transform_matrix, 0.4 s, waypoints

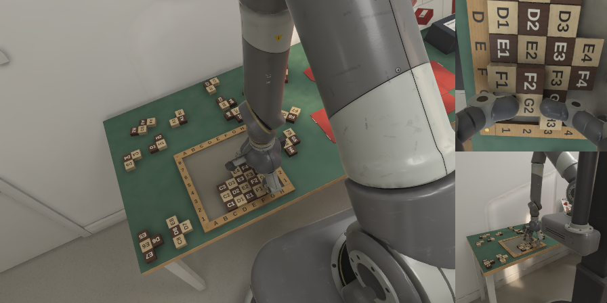R 411 44 34, 0 2 -100, 100 9 0, 21, tips 0 -25 158, 30 94 176, 0 19 160, -30 94 176. Base. Camera 43 188 775, 55 -9 -83, -33 -94 -12
matrix: -0.087 0.996 -0.002 0.411 0.996 0.087 0.017 0.044 0.017 -0.001 -1.000 0.034; gripper: 0.021; thumb: 0.000 -0.025 0.158; index: 0.030 0.094 0.176; middle: 0.000 0.019 0.160; ring: -0.030 0.094 0.176
base: 0.000 0.000 0.000

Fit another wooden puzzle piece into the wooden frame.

matrix: -0.087 0.996 -0.002 0.411 0.996 0.087 0.018 0.045 0.018 0.000 -1.000 0.028; gripper: 0.006; thumb: 0.000 -0.018 0.155; middle: 0.000 0.008 0.155
